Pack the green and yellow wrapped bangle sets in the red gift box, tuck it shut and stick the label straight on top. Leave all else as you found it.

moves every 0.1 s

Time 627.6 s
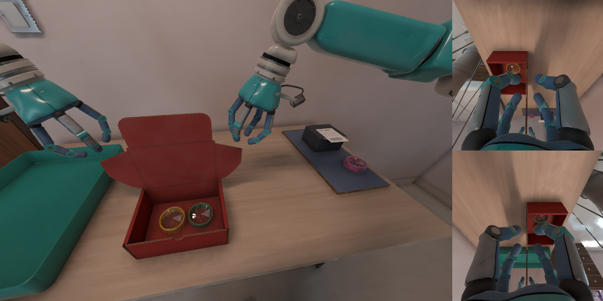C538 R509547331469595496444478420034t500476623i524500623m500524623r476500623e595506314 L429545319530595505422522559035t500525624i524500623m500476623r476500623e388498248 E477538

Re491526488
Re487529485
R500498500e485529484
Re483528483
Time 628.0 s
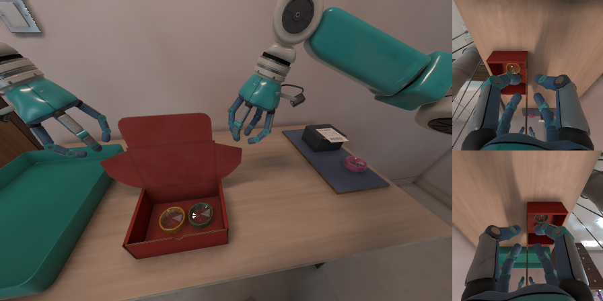C538 R509546331469595495444478420034t500476623i524500623m500524623r476500623e590517308 L429545319530595505422522559035t500525624i524500623m500476623r476500623e388498248 E477538

R501499500e483526483
Re488516489
hold
hold
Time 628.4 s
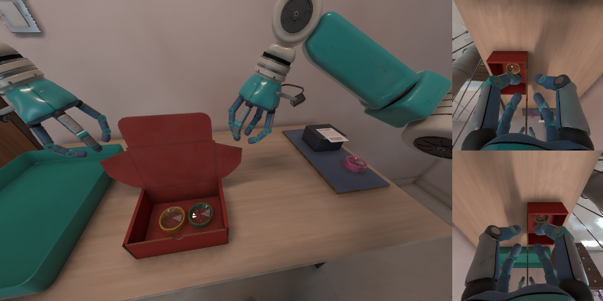C538 R510547331470595495444478420034t500476623i524500623m500524623r476500623e585525304 L429545319530595505422522559035t500525624i524500623m500476623r476500623e388498248 E477538

R500500499t500501500i499500500m500499500r501500500 L501500499t500498500i499500500m500501500r501500500
R497508498t500503499i496500499m500496499r504500499 L503509498t500496499i496500499m500504499r504500499
R495518497t500506498i491500497m500491497r509500497 L506518498500501499500t500493498i491500497m500509497r509500497
R493521497t500505500i495500500m500495500r505500500 L507521499t500495500i495500500m500505500r505500500
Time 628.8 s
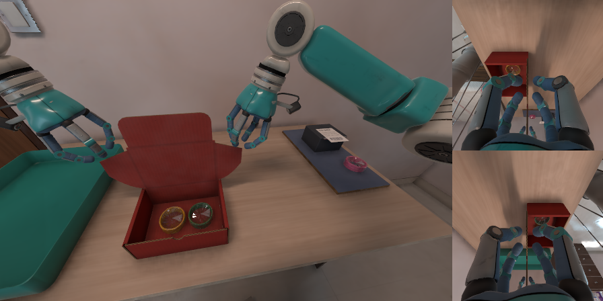C538 R508552330470595495444478420025t500480622i519500622m500519622r481500622e585526302 L430551319531595504423523560025t500520622i519500622m500481622r481500622e389500248 E477538

R494520498i497500501m500497501r503500501 L507521500t500496501i497500501m500503501r503500501
R494519498t500503501i498500501m500498501r502500501 L506520500t500497501i498500502m500502502r502500502
R494517498t500501499i498500499 L506517500t500498499i498500499m500502499r502500499
R496510499t500505498i492500497m500492497r508500497 L504510499t500494497i491500496m500509496r509500496
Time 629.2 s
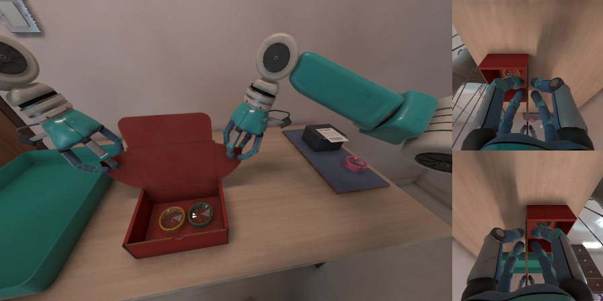C538 R505560330470595495444478420020t500483622i516500622m500516623r484500623e583528300 L433559319531595504423523560019t500516623i516500623m500484623r484500623e392504248 E477538

Rt500501499i498500499m500498499r502500499 Lt500499500i499500500m500501500r501500500
Rt500504499i495500498m500495498r505500498
Rt500500502i501500502m500500502r500500502 Lt500499501i500500502m500500502r500500502
Rt500502502i499500502m500499502r501500502 Lt500496501i497500501m500503501r503500501
Rt500502501i499500502m500499502r502500502 Li496500500m500504500r504500500
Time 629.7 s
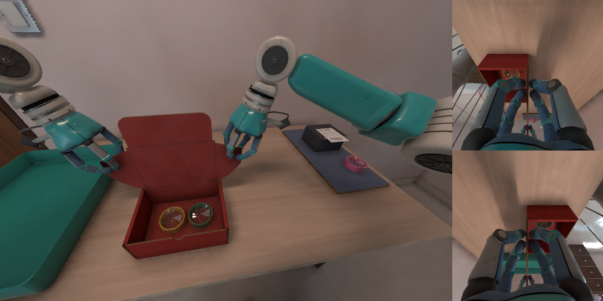C538 R505561330470595495444478420013t500486623i513500623m500513623r487500623e583529300 L433559319531595504423522560012t500512623i513500623m500487623r487500623e392505248 E477538

Rt500505500i496500500m500496500r504500500 Lt500495500i495500500m500505500r505500500
Rt500505500i495500500m500495500r505500500 Lt500494500i495500500m500505500r505500500
Rt500505500i495500500m500495500r506500500 Lt500494500i495500500m500505500r505500500
Rt500501500i498500500m500498500r501500500 Lt500498499i498500499m500502499r502500499
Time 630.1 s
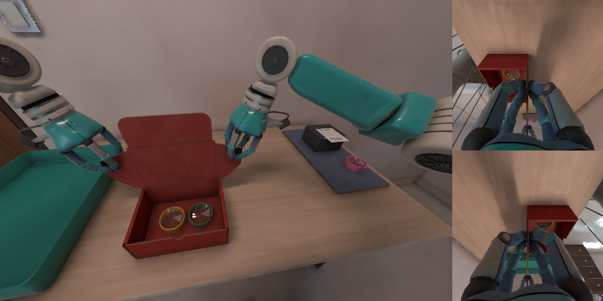C538 R505560330470595495444478420006t500490624i510500624m500510624r490500624e583529300 L433559319531595505423522560006t500509625i510500624m500490624r490500624e392505248 E477538

Rt500504497i495500496m500494496r506500496 Lt500496497i493500496m500507496r506500496
Rt500507495i490500493m500489493r511500493 Lt500492494i488500493m500512493r511500493
Rt500509494i487500492m500486491r514500491 Lt500490494i486500492m500514492r514500492
Rm500488492 Lr513500493
Rt500508496m500488493r512500493 Lr512500493
R501498499i489500494
Rt500507496
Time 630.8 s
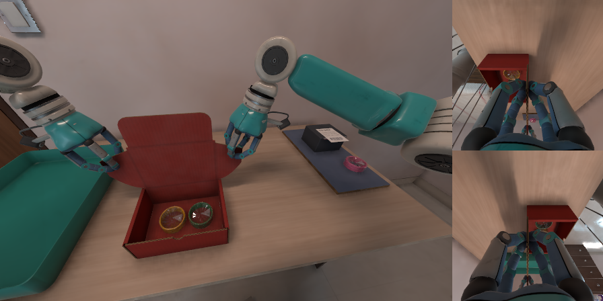C538 R505561330470595495444478420003t500492622i508500622m500508622r492500622e583529300 L433559319531595504423522560003t500508623i509500623m500491623r492500623e392505248 E477538

hold
hold
R501498497500503500500 L500499497500496500500
R501498496500508500500 L501499496500492500500
R501498493500513500500 L501498493501487500500
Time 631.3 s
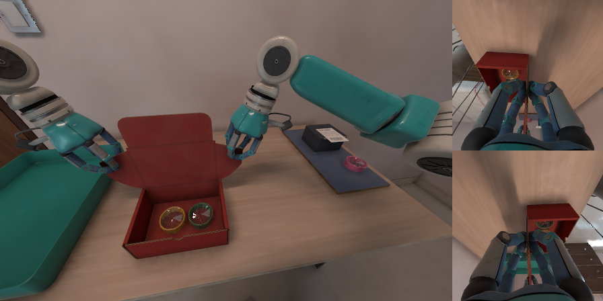C538 R505561329469595498438478425003t500491622i508500622m500508622r492500622e584529299 L433559318531595507418522553003t500508623i508500623m500491623r492500623e392505247 E477538

R501498492500516500500 L502498491501483501500
R500499491500518500500 L503499491500482500500
R500499491501519500500e497512485 L504499491500482500500
R499499491501518501500e495512484 L504499491501482500500
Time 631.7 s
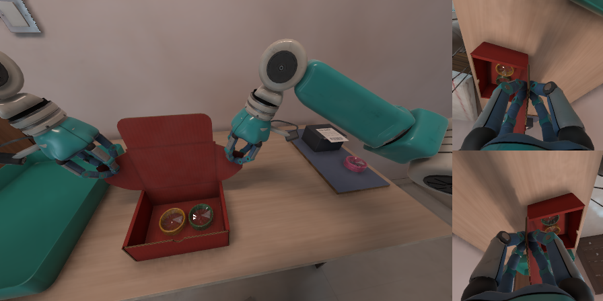C538 R505561325470595507420479444004t500491622i508500622m500508622r492500622e583533293 L434559315527595516407522530004t500508623i508500623m500491623r492500622e389508241 E477538

R498498491501518501500 L505499492501482500500
R497498490501518501500 L506499492501482500500
R497499490501518501500 L507499492501481500500
R496499491500519501500 L507499493501481500500
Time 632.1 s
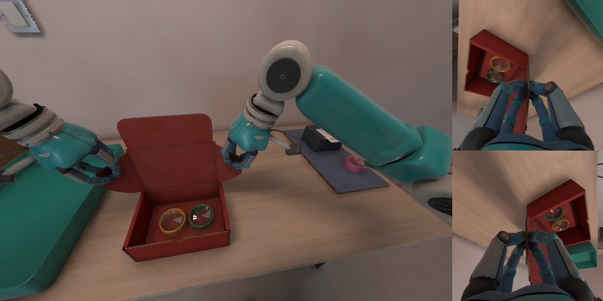C538 R505561322472595516408479467004t500491622i508500622m500508622r492500622e581538288 L436560312522595524402521503004t500508623i508500623m500491623r492500622e387512237 E477538

R495499491500519501500 L507499493501482499500
R495499491501518501500 L508499493501482499500
R495499491501517501500 L509500493501482500500
R494499492501518501500 L509500494502482500500
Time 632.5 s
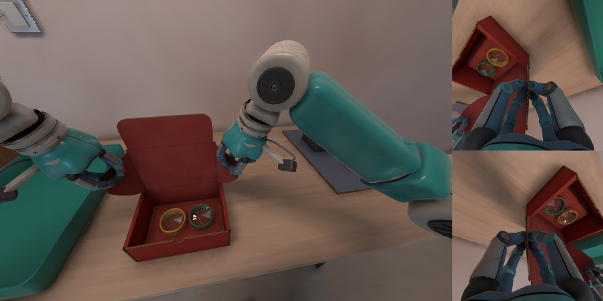C538 R503561319477594524403478493004t500491622i508500622m500508622r492500622e576541282 L439560310515594531405522477003t500508623i508500623m500492623r492500622e389516234 E477538

R494499492501518501500 L509500494502482499500
R493499492502518501500 L509500494501482499500
R493500493502518501500 L509501495502482499500r511501494
R493500493502518502500 L510501495502482499500
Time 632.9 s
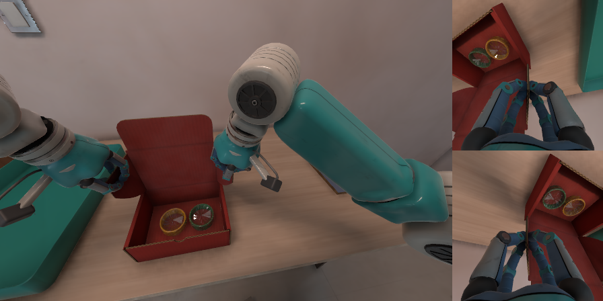C538 R500561316483593533405476519003t500491622i508500622m500508622r492500622e570544277 L442560308507593537415525453003t500508623i508500623m500492623r492500623e392520233 E477538

R493500493502517502500 L510501495502482499500
R493501493502517502500 L510502496503483499500
R493501494503518502500 L510502496504483499500
R493502493504518503500 L510503495505483499500
